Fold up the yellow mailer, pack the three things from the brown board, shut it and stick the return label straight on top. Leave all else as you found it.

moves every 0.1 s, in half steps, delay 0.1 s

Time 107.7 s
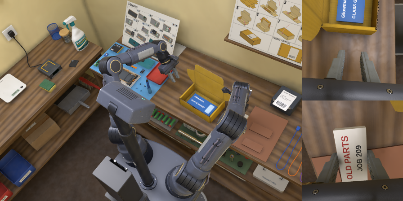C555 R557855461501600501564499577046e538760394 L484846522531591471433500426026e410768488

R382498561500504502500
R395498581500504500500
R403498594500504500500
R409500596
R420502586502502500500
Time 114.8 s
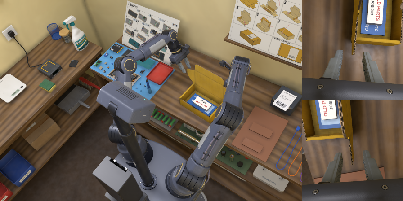C555 R553836487486599510567502574034e538766407 L501843533534588467433498426034e425779498

hold
R498500498
hold
R500498498500500500466 L500498498500498500466
hold
R500500498
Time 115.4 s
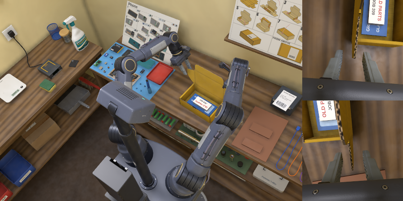C555 R552838487487599510567501574034e538766407 L502844533534588467433498425034e425779498

hold
hold
hold
hold
hold
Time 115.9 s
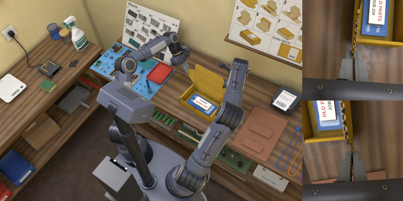C555 R552838487486599510567502574002e538766407 L502844533534588467433498425002e425779498

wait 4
R502496498
hold
hold
hold
Le508498497
Le515492490
Le521488487
Le524488485
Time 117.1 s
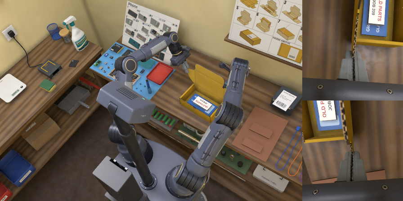C555 R553838487487599510567502574002e538766407 L502844533534588467433498425002e428778496

Le524488485
R498498496502506500500 L498498496502494502500
R495496495500518500500 L493498493502484502500
R491496491500532500500 L490498487502468502500
R489496489500546500500 L488498481500454502500e473454461
